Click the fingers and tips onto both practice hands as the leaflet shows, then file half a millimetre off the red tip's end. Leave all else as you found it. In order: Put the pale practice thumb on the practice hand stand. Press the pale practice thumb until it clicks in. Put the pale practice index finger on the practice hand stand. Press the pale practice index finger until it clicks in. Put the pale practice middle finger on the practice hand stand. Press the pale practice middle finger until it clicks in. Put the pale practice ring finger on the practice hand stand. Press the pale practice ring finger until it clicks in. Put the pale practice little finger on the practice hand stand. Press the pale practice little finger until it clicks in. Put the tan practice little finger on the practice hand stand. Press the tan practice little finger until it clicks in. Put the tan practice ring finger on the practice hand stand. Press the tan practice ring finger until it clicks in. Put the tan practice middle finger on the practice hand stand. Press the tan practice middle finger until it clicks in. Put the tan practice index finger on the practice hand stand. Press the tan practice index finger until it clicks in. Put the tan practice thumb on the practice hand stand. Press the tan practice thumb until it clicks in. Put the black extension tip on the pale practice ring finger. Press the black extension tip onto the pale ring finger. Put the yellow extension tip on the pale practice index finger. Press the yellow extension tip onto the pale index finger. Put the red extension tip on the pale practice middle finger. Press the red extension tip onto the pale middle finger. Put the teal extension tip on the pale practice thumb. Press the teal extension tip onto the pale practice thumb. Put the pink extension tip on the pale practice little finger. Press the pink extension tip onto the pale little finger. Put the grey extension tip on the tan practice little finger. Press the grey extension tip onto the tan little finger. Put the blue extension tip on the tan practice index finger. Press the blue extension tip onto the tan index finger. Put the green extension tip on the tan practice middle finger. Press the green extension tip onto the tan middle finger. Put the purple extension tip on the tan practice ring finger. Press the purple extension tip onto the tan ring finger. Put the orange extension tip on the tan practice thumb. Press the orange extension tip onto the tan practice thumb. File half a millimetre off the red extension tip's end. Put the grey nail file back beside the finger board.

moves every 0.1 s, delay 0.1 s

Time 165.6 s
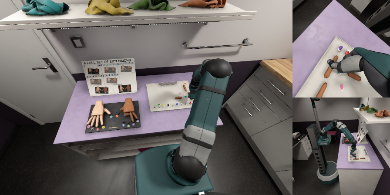C552 R589688405504580560495560420000t556542616i521548621m506540564e561571335 E491552

R501517500
R500514499
R500508500
hold
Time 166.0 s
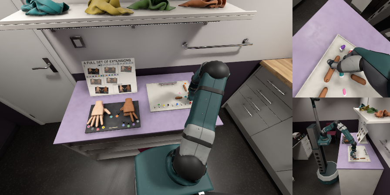C552 R589694405504580560495560420000t556542616i521548621m506540564e561574337 E491552

R500501500
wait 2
Rt494500502
hold
Rt494500502
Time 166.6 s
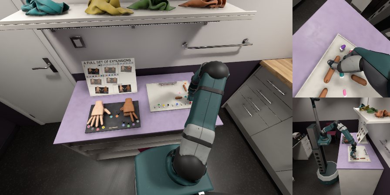C552 R589694405504580560495560420000t553542618i521548621m506540564e561574337 E491552

Rt494500502
Rt494498502
Rt494497502i500499500
Rt495498501
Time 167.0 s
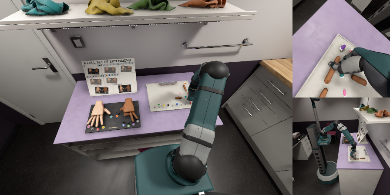C552 R589694405504580560495560420000t548540620i521548621m506540564e562574337 E491552

Rt496500501
Rt497503501
Rt497502501
hold
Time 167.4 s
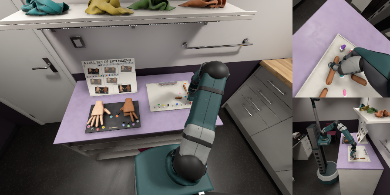C552 R589694405504580560495560420000t548539620i521547621m506540564e561574337 E491552

hold
R500497500
R500494500
R500490500500499500500
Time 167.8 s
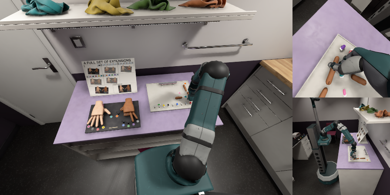C552 R589693405504580560495560420000t548539621i521547622m506540564e561574337 E491552

R499485499
R496477497500496500500
R492469494500492500500
R488465491500485500500
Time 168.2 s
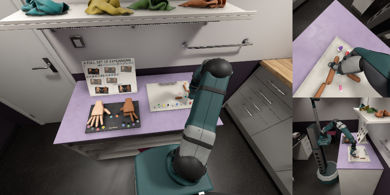C552 R588683404500580560500560420000t548539620i521547622m506540564e559567332 E491552

R485467488500478500500
R484477488500471500500
R484487489500466500500
R484495492499462500500
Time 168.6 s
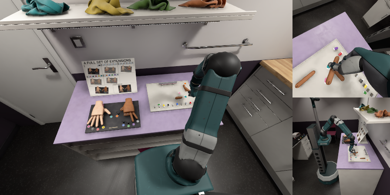C552 R581673399480580557527561425000t548539621i521547622m506540564e556559326 E491552

R484499495499460500500
R482501497500460500500
R480500499500459500500
R478499501500457500500
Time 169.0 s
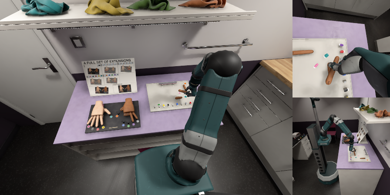C552 R571673396449580532568560458000t548539621i521547622m506540564e554557324 E491552

R476500504500457500500
R473500506500456500500
R469500506500454500500
R465500507500453500500
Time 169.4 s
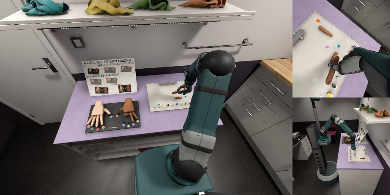C552 R561673397440580498580560502000t548539621i521547622m506540564e551558326 E491552

R461500507500453500500
R456500506500451500500
R452500503500450500500
R448499500500449500500
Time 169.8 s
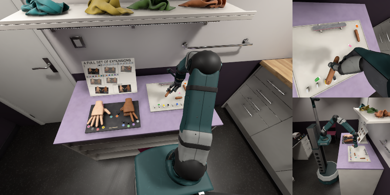C552 R543673398456580459558560554000t548540621i521547622m506540564e544560330 E491552

R445499497500448500500
R442500493500447500500
R441501488500446500500
R440500482500445500500
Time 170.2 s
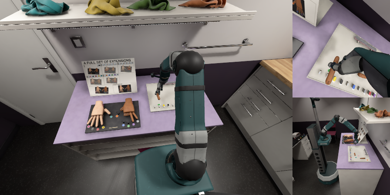C552 R521673395498580439502561580000t548540621i521547622m506540564e532561332 E491552

R441499477500445500500
R443500471500445500500
R445500467500444500500
R450500462500445500500
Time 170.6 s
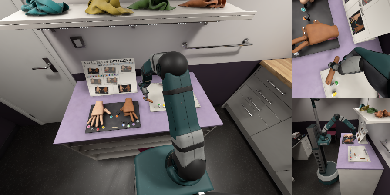C552 R495673384548580463437560549000t548540621i521547622m506540564e515559326 E491552

R457500462500449500500
R475499476500468500500
R492500491
R500500499500499500500
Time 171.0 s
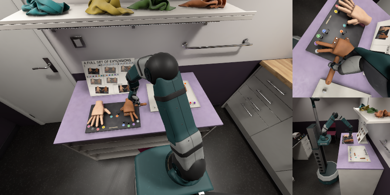C552 R484673375559580490421560513000t548540621i521547622m506540564e508556321 E491552

R501500500
R498500497500497500500
R486500482499478500500
R474499466500458500500
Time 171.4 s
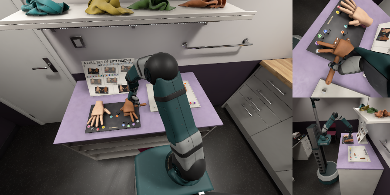C552 R483673373560580494421560509000t548540621i521547622m506540564e508556320 E491552

R471499458500449500500
R475500459500448500500
R480501463500449500500
R483501466500452500500
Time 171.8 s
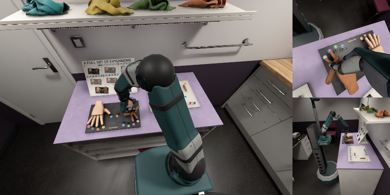C552 R470673356544580541441560446000t548540621i521547622m506540564e502550307 E491552

R483505470499458500500
R483510476499465500500
R485517482500475500500
R487520487500484500500
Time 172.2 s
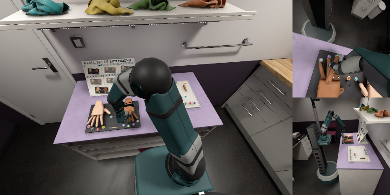C552 R461677346518580558476560424000t548540621i521547622m506540564e498550302 E491552

R492517493500492500500
R497511498500497500500
R500505500
hold
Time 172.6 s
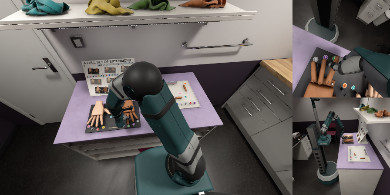C552 R459682344513580559482560422000t548540621i521547622m506540564e495552303 E491552

hold
R500500500
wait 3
R500501503
R499502506499499499500
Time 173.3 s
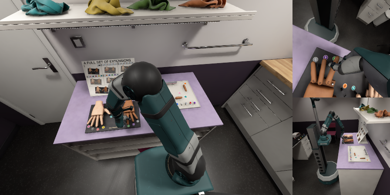C552 R459683344513580559482560422000t548540621i521547622m506540564e494552303 E491552

R498504508
R498505508499500499500
R499505506
R500503503
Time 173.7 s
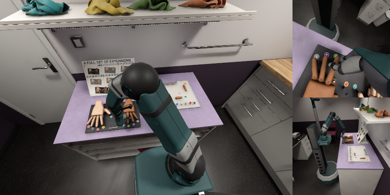C552 R458685347514580558483559421000t548540621i521547622m506540564e493555306 E491552

R500502500
R500501498
R500501498500499500500
hold
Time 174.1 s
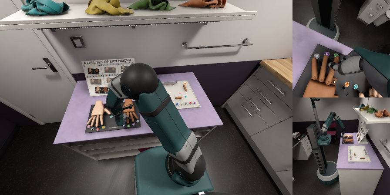C552 R458685347514580558484559421000t548540621i521547622m506540564e492555306 E491552

R501501501500500500500
R501501502
R500501503
hold
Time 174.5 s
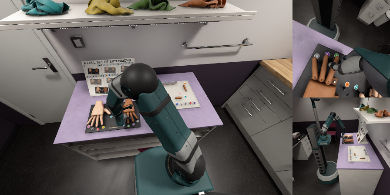C552 R459686348514580558484559421000t548540621i521547622m506540564e492556307 E491552

R500501499
R500501498
R500501498
hold
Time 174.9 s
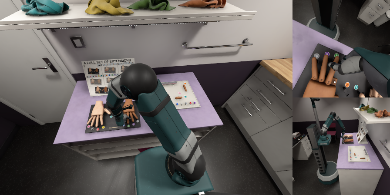C552 R458686347514580558484559421000t548540620i521547622m506540564e492556307 E491552

hold
R500501500
hold
R500500501
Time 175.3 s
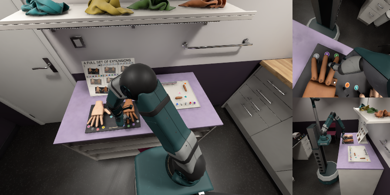C552 R458687347514580558484559421000t548539621i521547621m506540564e492556307 E491552

hold
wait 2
Rt504496500i500501500
Rt504494501
Rt504493501i500502500
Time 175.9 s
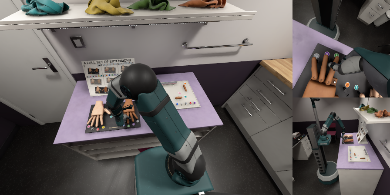C552 R458687348514580558484559421000t548539621i521547622m506540564e492556307 E491552

Rt503499499i500501500
Rt503503498i500499500
Rt500504499
Rt500502500
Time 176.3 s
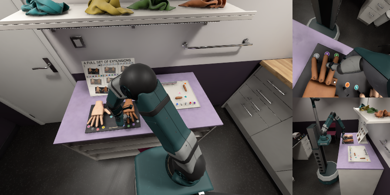C552 R458687348514580558484559421000t553535620i521549622m506540564e492556307 E491552

Rt500501500
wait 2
R500498500
R499494500
R499487500
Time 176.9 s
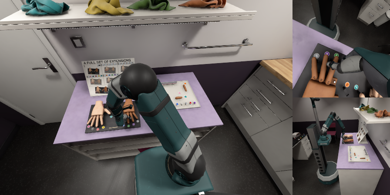C552 R458686348514580558484559421000t553537620i521547621m506540564e492556307 E491552

R499481499
R500482499
R500486500t499500500
R500492501
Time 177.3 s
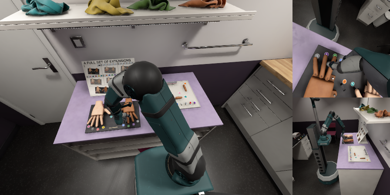C552 R458678348514580558484559421000t553537620i521547621m506540564e495552304 E491552

hold
hold
hold
R498502504500496500500
R495505509500491501500
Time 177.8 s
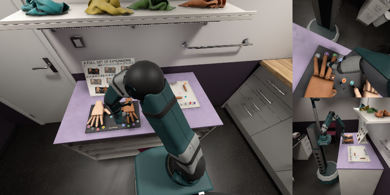C552 R458678348514580558484559421000t552537620i521547621m506540564e496552303 E491552

R492509514501486501500
R491512517501483501500
R493514514501486501500
R496515509501491501500
